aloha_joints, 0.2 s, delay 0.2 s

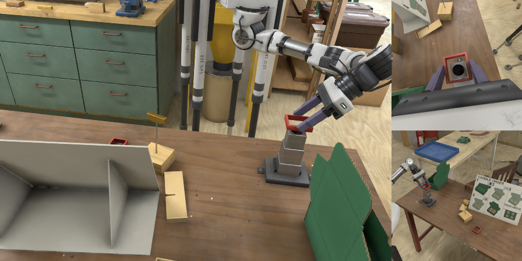R joints -38 87 66 72 60 101 69, 793 -84 188, -25 -60 -76, -92 39 0, 58. Torso joints 607. Base. Camera 1378 -547 609, -79 24 -56, 26 96 5
[-0.661, 1.514, 1.149, 1.260, 1.053, 1.764, 1.208, 0.53, 0.607, 0.000, 0.000, 0.000]

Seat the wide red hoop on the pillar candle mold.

[-0.677, 1.458, 1.182, 1.279, 1.088, 1.737, 1.239, 0.44, 0.607, 0.000, 0.000, 0.000]
